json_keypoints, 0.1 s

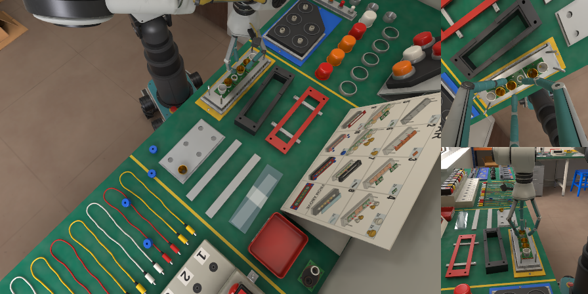R 337 165 868, 0 0 -100, -65 -76 0, 39, tips 0 -26 199, 23 13 200, -22 13 200. Base. Camera 756 -139 1483, -31 17 -93, 50 87 -1
{"arm": {"points": [336.5, 165.2, 988.1, 356.1, 187.6, 868.1, 317.5, 142.6, 868.1], "thumb": [0.0, -26.3, 199.5], "index": [22.5, 13.3, 199.5], "middle": [-22.4, 12.6, 199.5]}, "base": [0.0, 0.0, 0.000]}

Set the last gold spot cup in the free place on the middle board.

{"arm": {"points": [367.1, 117.3, 1001.4, 388.4, 138.9, 881.4, 346.1, 95.8, 881.3], "thumb": [0.0, -26.7, 199.4], "index": [23.2, 13.6, 199.5], "middle": [-22.9, 13.0, 199.5]}, "base": [0.1, 0.1, 0.000]}
